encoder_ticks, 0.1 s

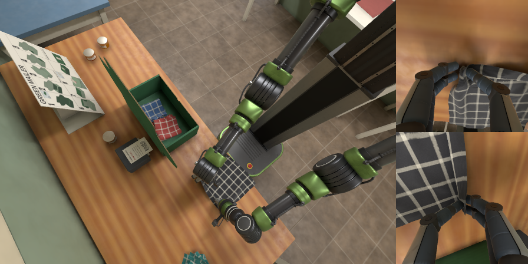R joints -17 36 37 7 -95 17, 625 -52 29, 29 0 -96, 96 -1 29, 0, tips 0 -5 144, 12 6 146, -12 7 146. L joints -3 31 43 39 -75 82, 626 130 19, 0 4 -100, 0 -100 -4, 14, tips 0 16 146, 12 -14 146, -12 -15 146. Torso joints 718. Base. Camera 765 -52 934, -28 -19 -94, -79 60 12
1852,2462,2464,2125,971,2239,0,0,-5,144,12,6,146,-12,7,146,2014,2400,2536,2495,1191,2979,14,0,16,146,12,-14,146,-12,-15,146,718,0,0,2048

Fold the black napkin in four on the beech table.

1852,2462,2464,2125,971,2239,0,0,-1,142,12,0,144,-12,3,144,2017,2400,2534,2495,1190,2975,21,0,20,145,12,-19,146,-12,-19,146,718,0,0,2048
